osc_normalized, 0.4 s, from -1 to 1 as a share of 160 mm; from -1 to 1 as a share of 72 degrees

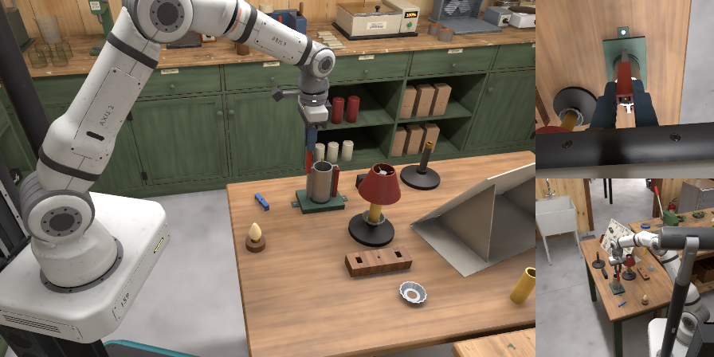R 484 413 206, 0 0 -100, -38 92 0, 16. Base. Camera 571 -443 735, -18 78 -60, 98 22 -1

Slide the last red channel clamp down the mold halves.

[0.003, 0.002, -0.071, 0.000, 0.000, 0.000, 0.85, 0.000, 0.000, 0.000]
